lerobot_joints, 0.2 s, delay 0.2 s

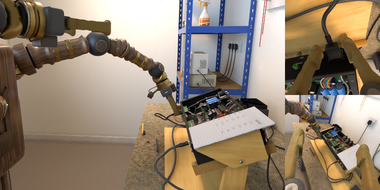R joints 143 39 65 135 8 26 122, 392 39 496, 52 85 -7, 86 -52 1, 100. L joints 111 28 -20 48 39 -44 -57, 627 555 148, 46 -5 -89, 3 100 -4, 40. Torso joints 465. Camera 561 -491 478, -8 97 -24, 100 9 0
{"right_j1.pos": 142.6, "right_j2.pos": 39.3, "right_j3.pos": 65.1, "right_j4.pos": 135.2, "right_j5.pos": 8.2, "right_j6.pos": 25.7, "right_j7.pos": 121.8, "right_grip.pos": 100, "left_j1.pos": 111.3, "left_j2.pos": 28.1, "left_j3.pos": -20.2, "left_j4.pos": 47.7, "left_j5.pos": 39.0, "left_j6.pos": -44.1, "left_j7.pos": -57.2, "left_grip.pos": 40, "t1.pos": 465.4}

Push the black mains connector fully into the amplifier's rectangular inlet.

{"right_j1.pos": 142.7, "right_j2.pos": 39.2, "right_j3.pos": 65.1, "right_j4.pos": 135.3, "right_j5.pos": 8.2, "right_j6.pos": 25.8, "right_j7.pos": 121.8, "right_grip.pos": 100, "left_j1.pos": 127.5, "left_j2.pos": 29.4, "left_j3.pos": -22.9, "left_j4.pos": 69.6, "left_j5.pos": 37.4, "left_j6.pos": -34.6, "left_j7.pos": -65.4, "left_grip.pos": 63, "t1.pos": 465.4}
